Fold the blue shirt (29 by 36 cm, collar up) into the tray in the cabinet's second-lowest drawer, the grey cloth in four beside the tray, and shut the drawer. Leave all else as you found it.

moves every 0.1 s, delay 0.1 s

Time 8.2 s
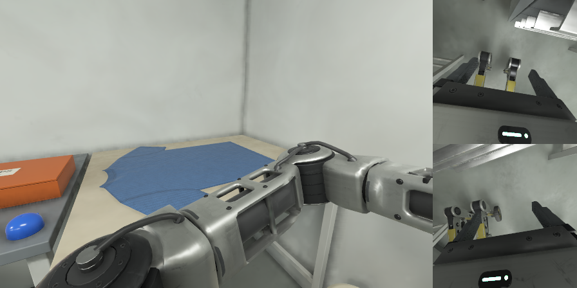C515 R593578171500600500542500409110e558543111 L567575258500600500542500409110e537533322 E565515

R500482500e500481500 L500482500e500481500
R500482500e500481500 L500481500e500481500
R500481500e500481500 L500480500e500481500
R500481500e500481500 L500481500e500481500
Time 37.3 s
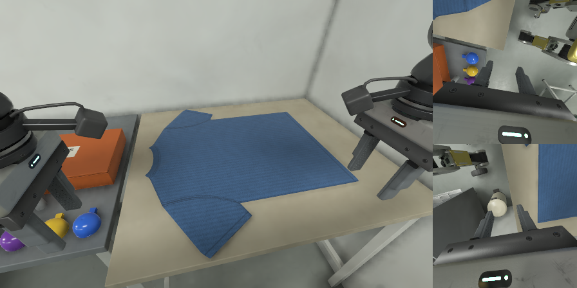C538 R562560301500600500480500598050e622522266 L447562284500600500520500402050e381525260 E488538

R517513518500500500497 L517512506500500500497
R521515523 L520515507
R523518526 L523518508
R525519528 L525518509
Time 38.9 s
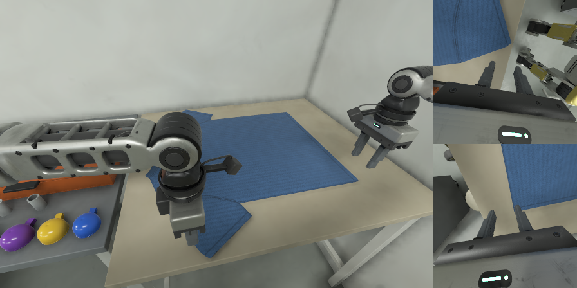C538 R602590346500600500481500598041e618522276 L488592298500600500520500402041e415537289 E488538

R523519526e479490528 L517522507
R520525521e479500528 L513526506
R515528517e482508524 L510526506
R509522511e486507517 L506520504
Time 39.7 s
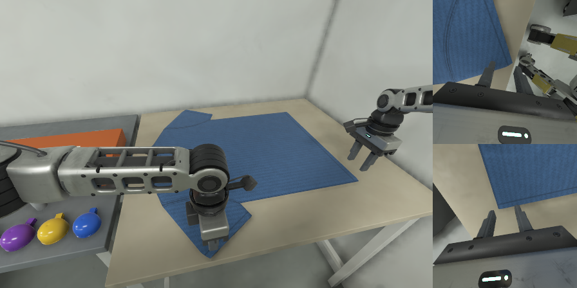C538 R613607359500600499481500598041e603520295 L496608302500600500519500402041e425546291 E488538

R503506503501500500500e471489520 L501509501
R504500505502500499500e485495510 L502510502
R503499502501501499500e498499501 L502509502
L501505501
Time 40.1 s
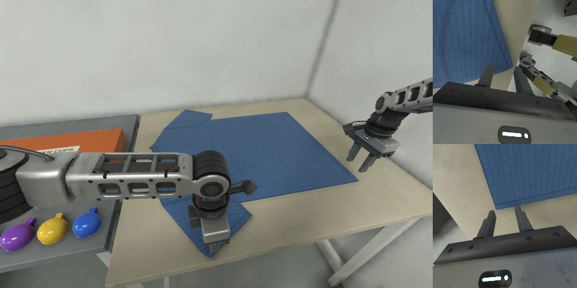C538 R614609360500600501480499598041e594516302 L497612303500600500519500402041e426548290 E488538

L500502500
hold
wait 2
R502499498
R506496495499501500500
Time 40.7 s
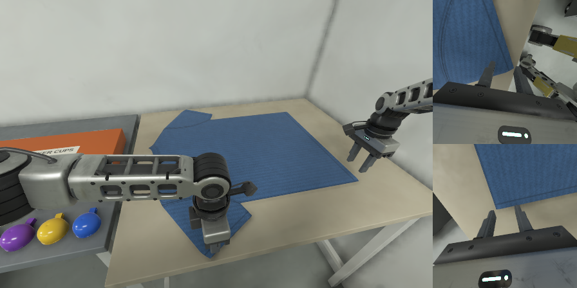C538 R614609360500600501481500598041e594516301 L497613303500600500519500402041e426549290 E488538

R511492492499502500500
R515489488498503500500e512494488
R518488482497503500500e516493484
R521487478497504500500e518492481
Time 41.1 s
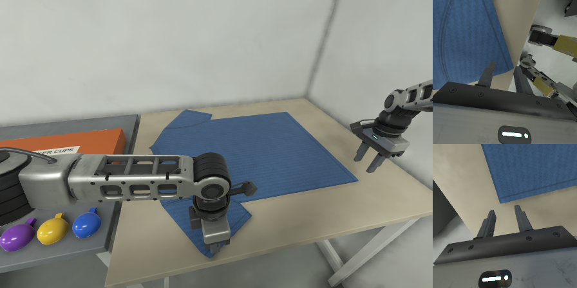C538 R618606357500600499484501599041e597514298 L497612303500600500519500402041e426549290 E488538

R522487474497505500500e520492478
R521488471496505500500e522495476
R520491468496505501500e524498472
R517494466495504502500e524502470
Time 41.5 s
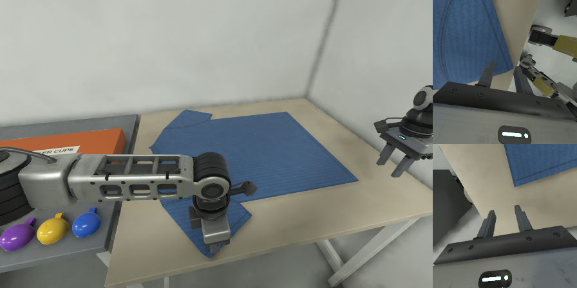C538 R627600346500600494490506599041e606511289 L497612303500600500519500402041e426549290 E488538

R513498465495504503500e523506469
R508502467495503503500e522512469
R503507470495502503500e520518470
R497510474496501503500e518522472
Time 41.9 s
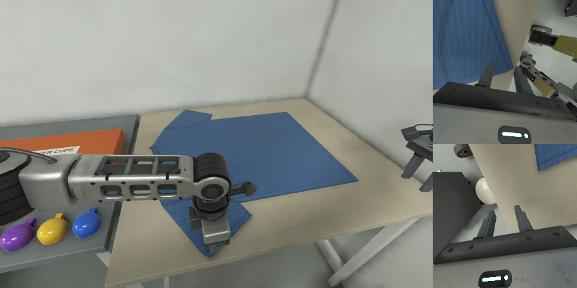C538 R633599333496599489495511599041e616514275 L497613303500600500519500402041e426549290 E488538

R491512480497500502500e515526475
R486513486498498502500e512531480
R482513493499497502500e508532484
R478512500500496501500e506535489
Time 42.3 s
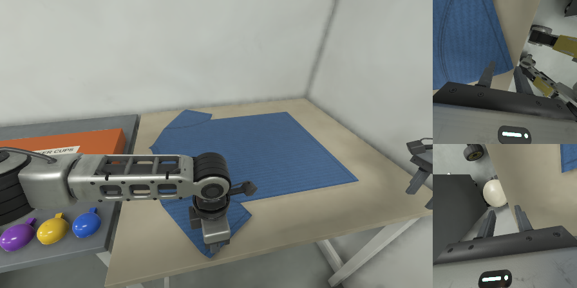C538 R630604322492598483495516599041e623525264 L497612303500600500519500402041e426549290 E488538

R475510506501496500500e500536494
R474507511503496499500e498536500
R473503516504496498500
R473500518505496498500
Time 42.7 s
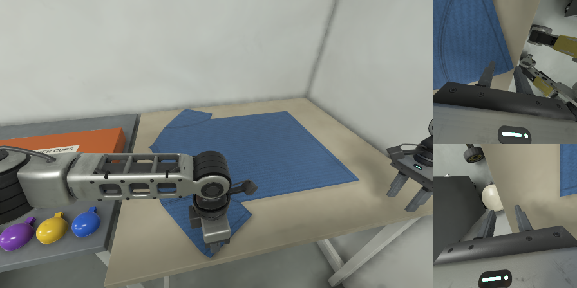C538 R619608324493599485489514598041e624540261 L497612303500600500519500402041e426548290 E488538

R474497520506496498500
R476495520506496498500e491523510
R479493519505497498500e490521511
R482493516505498498500e492514510
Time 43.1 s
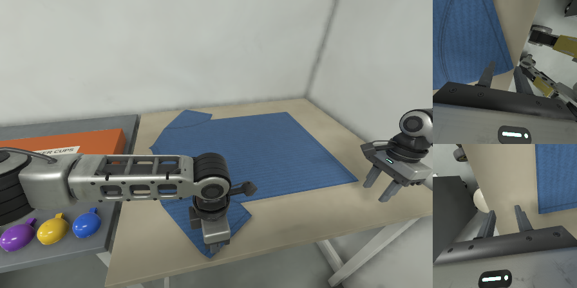C538 R608607333497600493483507598041e621552265 L497613303500600500519500402041e426549290 E488538

R485493513505499498500e494510508
R489494510503499499500e495508506
R494496507502499499500e496505504
R497499503
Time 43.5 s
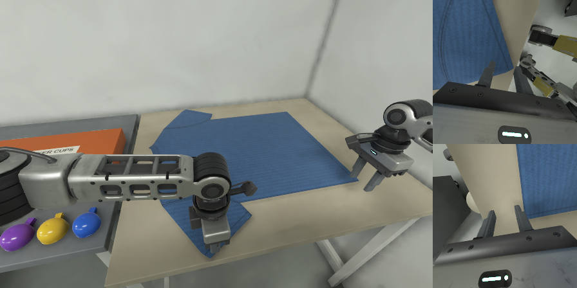C538 R602604339500600499481501598041e618557269 L497612303500600500519500402041e426549290 E488538

R499500500
hold
hold
R504503508 L499501500
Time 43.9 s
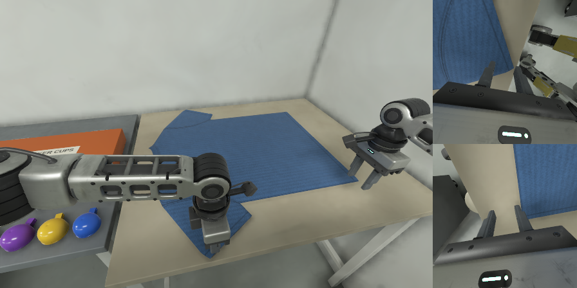C538 R601604339500600500481500598041e617558270 L497613303500600500519500402041e426549290 E488538

R509506516 L497503500
R513509523 L497506500500501501500
R515510527 L498507500
R516510530 L499507500
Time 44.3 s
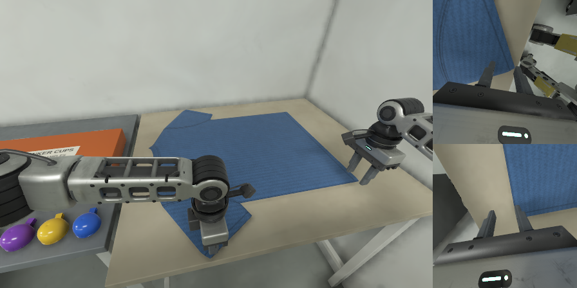C538 R605607347500600500481500598041e614560275 L496614303500600500519500402041e426549290 E488538

R516511529501500500500 L499507501
R514515525 L499507501
R511519519 L500507500
R506521511 L500507500
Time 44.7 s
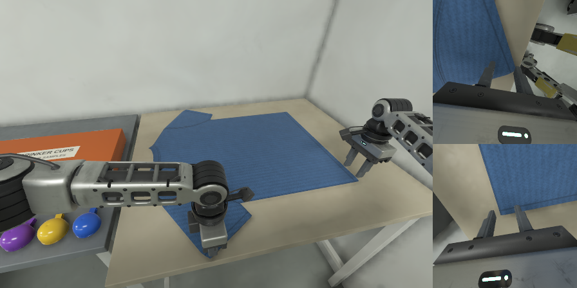C538 R612612358499600500481500598041e605562286 L495617303500600500519500402041e426551290 E488538

R502521504 L500506500
R501513500
hold
R500500500
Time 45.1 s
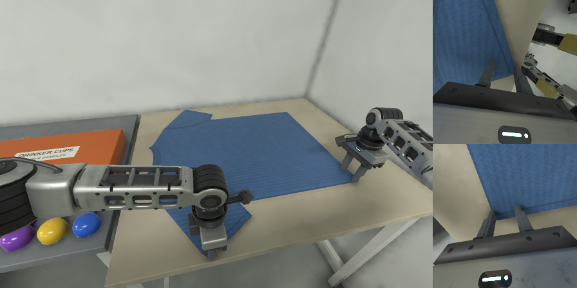C538 R613619360500600500481500598041e602563288 L495619303499600500519500402041e426552290 E488538

hold
R500501500 L500500500
R500503500 L500502500
R500505500 L500505500
R500505500 L500506500
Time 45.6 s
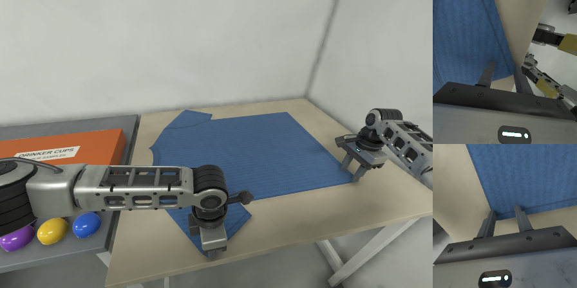C538 R613620360500600501481499598041e602564288 L495620303499600500519500402041e426552290 E488538

R500505500 L500505500
R500505500 L500504500
R500506500 L500505500
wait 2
R500505500 L500504500
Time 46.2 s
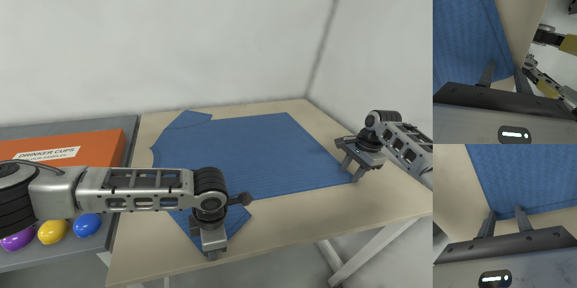C538 R613621360500600501481499598041e602564289 L496621304500600500519500402041e426553290 E488538

R500503500499500500492 L500502500500500500492
R500503501 L500502501
R499503501499500500496 L500502502500500500496
R499503502 L499502503
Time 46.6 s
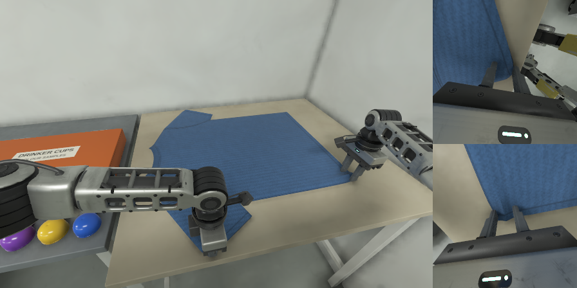C538 R613620361500600501481499598030e601564289 L496621304500600500519500402030e426553290 E488538

R499503502499500500493 L499502503500500500493
R499503502 L499502503
R499503502499500500496 L499502503500500500496
R499503503 L499502504
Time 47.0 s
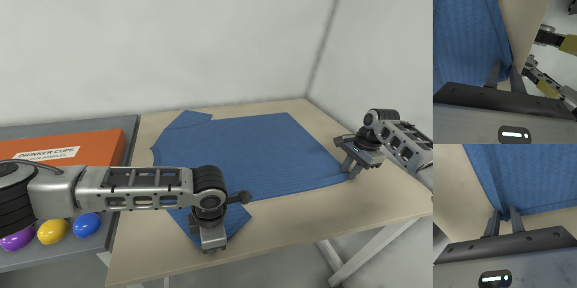C538 R613620362500600501481499598019e600563290 L495621305500600500519500402020e426553290 E488538

R499503502500500500494 L499502503500500501494
R499503503 L499502503
R500503502500500501496 L499502503500500500496
R499503503 L499502504
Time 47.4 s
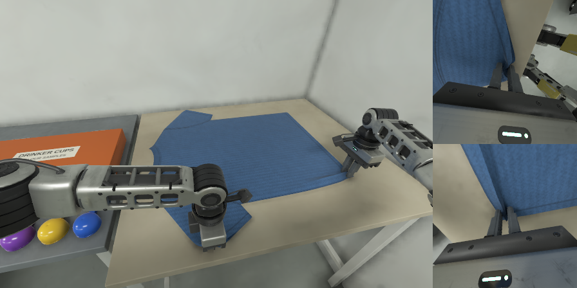C538 R612621362500600501481499598009e600563291 L495621306500600500518500402010e426553290 E488538

R499503503499500500497 L499502503499499500496
R499503503 L499502503
R499503503 L499502503
R499503503 L499502503
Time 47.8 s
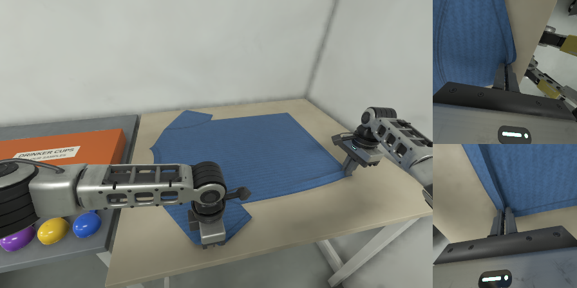C538 R612621363500600500481500598005e598563293 L495621307500600500519500402004e426553290 E488538

R499503503 L499502503
hold
R500503502
hold
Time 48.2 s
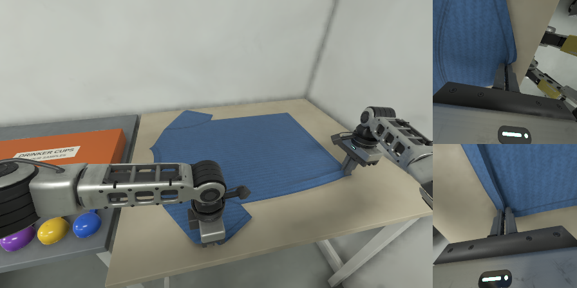C538 R612621364500600500481500598005e597562294 L495621307500600499519499402004e426553290 E488538

hold
hold
R499500501 L500499502
R499497501 L500495502
R500493501 L500491501
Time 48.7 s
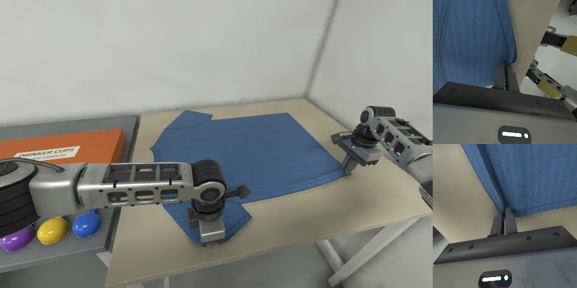C538 R612620364500600500481500598005e597562294 L495620307500600499519499402004e426553289 E488538

R500490500 L499488500
R500490500 L499488500
R501493500 L500489500
R501496500
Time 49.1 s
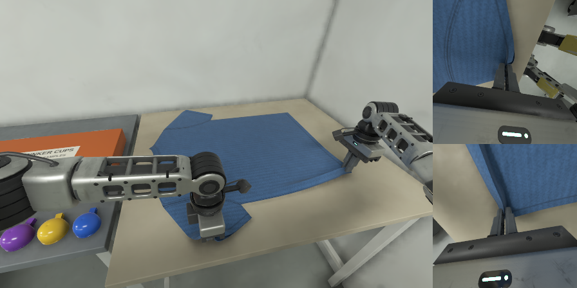C538 R612617364500600500481500598005e598561293 L495615307500600500519500402004e425551290 E488538

R500498500 L500498500
hold
hold
hold
R501501496 L501500497
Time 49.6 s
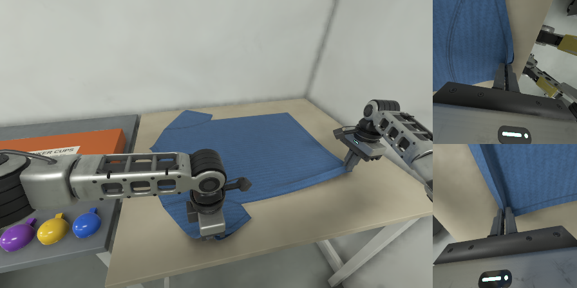C538 R612616364500600500481500598005e598561293 L495614307500600500519500402004e425550290 E488538

R501500493 L502499493
R503500490 L502499489499500500500
R503500487 L502499487498500500500
R503499484 L503498485498500500500
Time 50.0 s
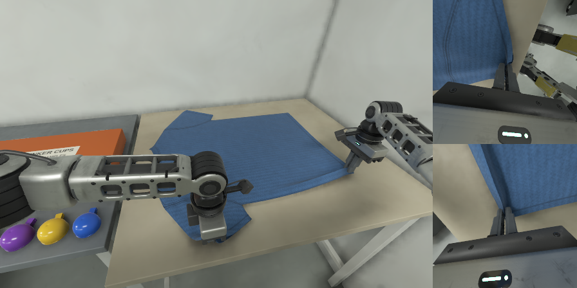C538 R612616362500600500481500598005e601562290 L495614305500600499519499402004e425550290 E488538

R504499482 L504497483498500499500
R504499481 L504497482497501499500
R504500481 L503498482e502498501
R504500482 L504498482498500500500
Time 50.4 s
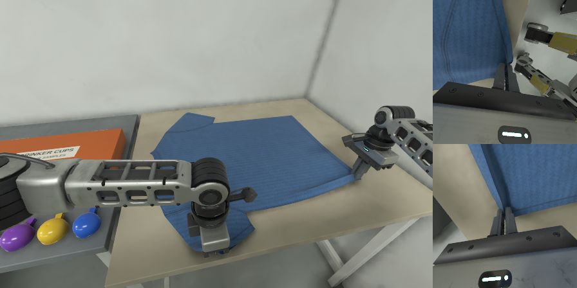C538 R614615354500600500481500598005e607563282 L497613298501600496519496402004e425551290 E488538

R504499482 L504498482497500500500
R504499482 L504498482497500499500
R504500481500500500500 L503497482498500499500
R504500481 L503497481498500500500
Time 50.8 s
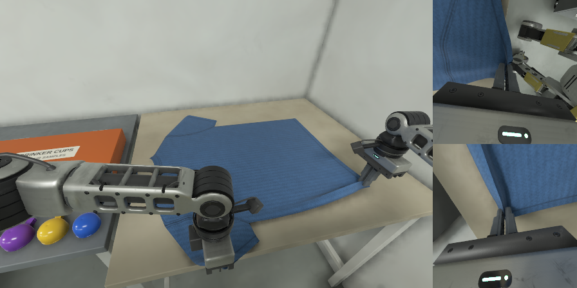C538 R615615346500600500481500598005e613561274 L498612290501600493519492402004e426551290 E488538

R504499482 L504498482497500500500
R504499482 L504498482497500500500
R504499481 L503497482497500499500
R504499481 L504497482
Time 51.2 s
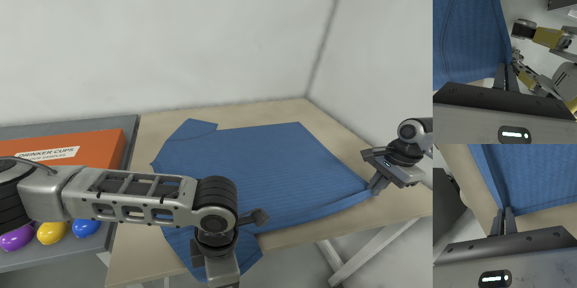C538 R617615338500600500481500598005e619557266 L500611282501599489519489402004e427552290 E488538

R504499481 L504498482498500500500
R504500482e509481484 L504498482497500500500
R503500482e505495483 L503498482
R503500483 L503498484498500499500
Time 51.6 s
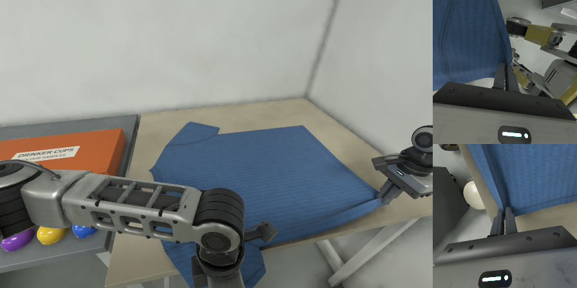C538 R619614330500600500481500598005e623548259 L501610274502599486519486403004e428553290 E488538

R504500484 L503498486498500499500
R503500488 L502498489498500500500
R502500491 L502498492
L501499496
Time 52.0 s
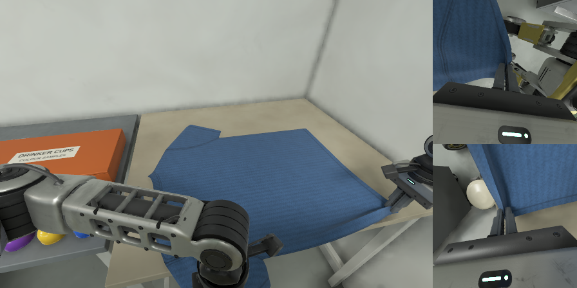C538 R620614324500600500481500598005e624552252 L502609268503599483519483403004e429554290 E488538

hold
hold
hold
hold
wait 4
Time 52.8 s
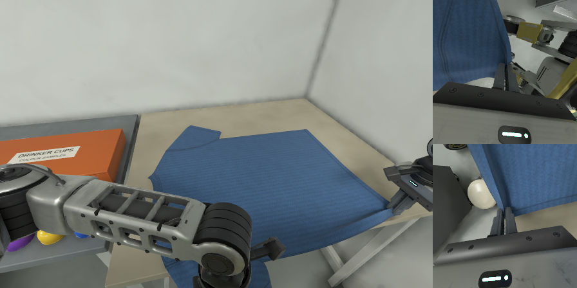C538 R620614323500600500481500598005e624552251 L502609267503599483519483403004e430555290 E488538

hold
Re497511498
Re495517498
R500499501 L499498505
R500496504 L497494515
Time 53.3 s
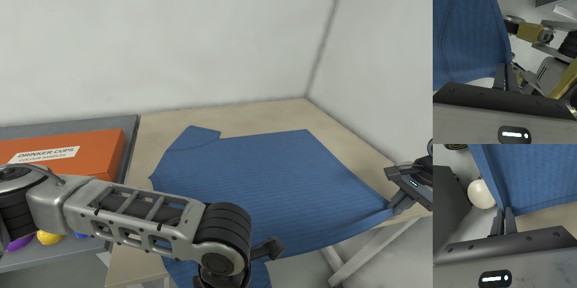C538 R620614323500600500481500598005e622556250 L502609267503598483518483403004e430555290 E488538

R500494506499500500500 L496490519501500500500
R500494504 L497487515
R500494503499500500500 L498484510501500500500
R500493503498500499500 L499482510502500501500
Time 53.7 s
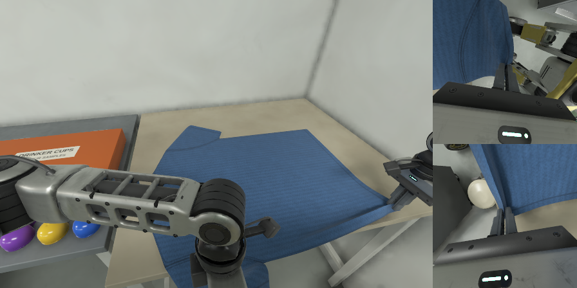C538 R620612324500600499481501598005e623555253 L501605273503599484518483403004e428551290 E488538

R499492504 L498480512502500501500
R499492504499500500500 L498479514502500501500
R499492505498500500500e500494508 L497478516502500501500
R499492505 L497477518502500501500
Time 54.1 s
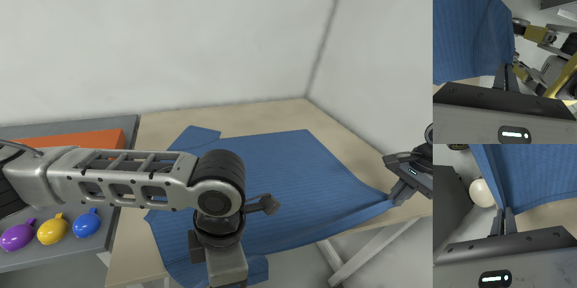C538 R620609326500600497481503598005e623552255 L500595280501599487519487403004e428546291 E488538

R499492506498500500500 L496477519502500500500
R499492507497500499500 L496478520502500500500
R499492507 L496479521503500501500
R499494507498500500500e498496509 L496480522503500501500
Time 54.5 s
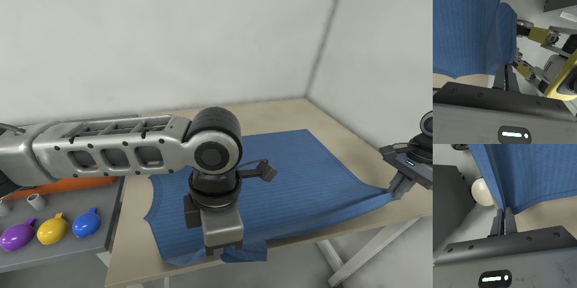C538 R619605329501600493481507598005e623548260 L499585288501599490519490402004e427540292 E488538

R500495507498500500500e496502512 L496481523
R500494508498500499500e494509513 L496482525502500500500
R499497508498500499500e493512512 L495484526503500500500
R498497508498500500500 L495485526503500501500
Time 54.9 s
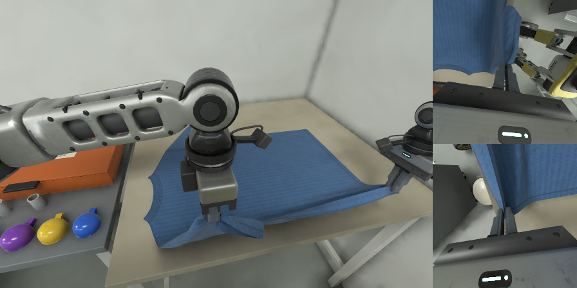C538 R619603332502600490481510598005e621549265 L497578297500600493519493402004e426534292 E488538

R498498508498500500500 L495486528503500501500
R499499508498500499500 L495488529503500500500
R499499508497500499500 L495493530503500500500
R498500508 L494500530503500500500
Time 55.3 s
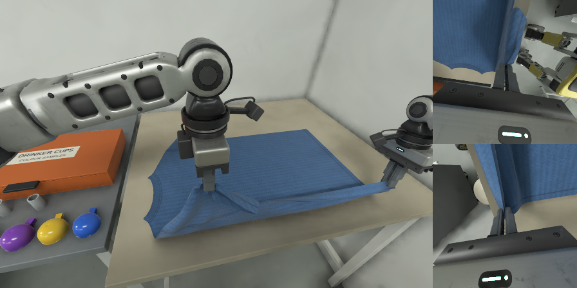C538 R619602336502599487481513597005e618553270 L495571311500600498519498402004e427530292 E488538

R498501508498500499500 L494506530503500500500e501497500
R499502508498500499500 L494509530503500500500
R499502508498500500500 L495511529503500500500
R499503508498500500500 L495514527
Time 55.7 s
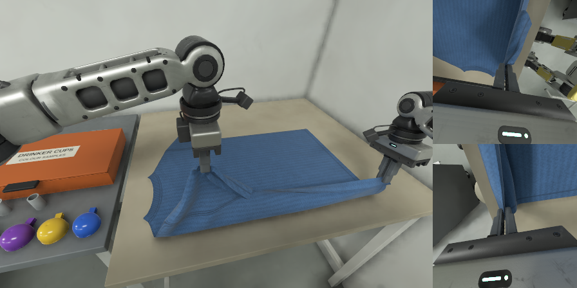C538 R618602339503599484481517597005e614556276 L492573324500600501519501402004e428529293 E488538

R499504508498500499500 L495515525502500500500
R498505507498500499500 L496516524503500500500
R499505506498500499500 L496518523503500500500
R499506506498500500500 L496519522503500500500
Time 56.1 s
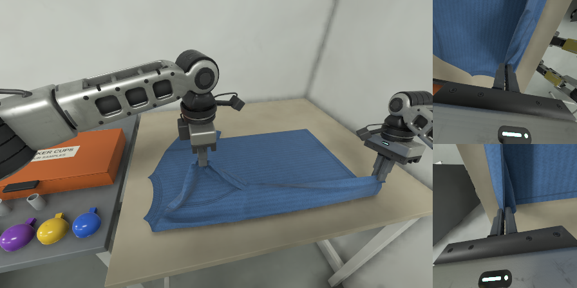C538 R617604342504598480481520596005e611558281 L491580335500600504519504402004e430532293 E488538

R499507506498500500500 L496519521503500500500
R499508506498500499500 L496521520503500500500
R499508506498500499500 L496522520503500499500
R499508505498500499500 L497522519503500499500
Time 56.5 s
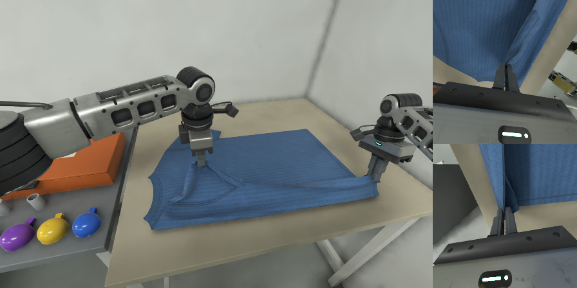C538 R617607345504597477482523596005e607559285 L489589344500600508519508402004e433536294 E488538

R500508504498500499500 L497523517503500500500
R500509504498499500500 L497525517503500500500
R499509503498499500500 L497525516503500499500
R499509503498500499500 L497525514503500499500
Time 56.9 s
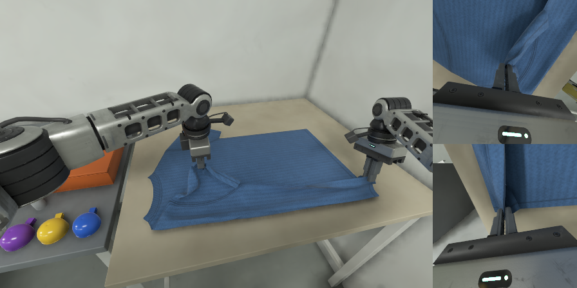C538 R617611347505597474481526595005e603559289 L487600352501599512519512402004e436541293 E488538

R500509502498500499500 L498524511e508508499
R500508502498500500500 L499523509502500500500
R501507501 L499519508
R500506501499500500500 L499518506502500499500
